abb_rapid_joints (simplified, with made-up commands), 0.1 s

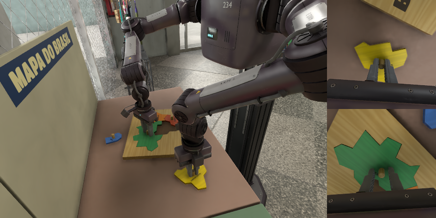R joints 77 27 -106 94 -69 -13 139, 429 -93 853, -1 0 -100, 30 -95 0, 30. L joints 87 42 -124 110 -56 -14 56, 375 187 845, 0 0 -100, -99 14 0, 12. Torso joints 809. Base. Camera 614 534 1382, -34 -77 -54, -89 45 -9
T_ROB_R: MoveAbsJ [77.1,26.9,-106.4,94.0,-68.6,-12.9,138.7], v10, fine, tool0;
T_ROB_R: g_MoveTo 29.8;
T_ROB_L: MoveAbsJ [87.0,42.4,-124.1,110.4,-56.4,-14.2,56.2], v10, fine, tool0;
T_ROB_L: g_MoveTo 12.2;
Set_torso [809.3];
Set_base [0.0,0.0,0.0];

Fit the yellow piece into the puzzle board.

T_ROB_R: MoveAbsJ [77.1,26.9,-106.4,94.0,-68.6,-12.9,138.8], v10, fine, tool0;
T_ROB_R: g_MoveTo 35.6;
T_ROB_L: MoveAbsJ [87.0,42.5,-124.1,110.4,-56.3,-14.3,56.2], v10, fine, tool0;
T_ROB_L: g_MoveTo 0.4;
Set_base [0.0,0.1,0.0];
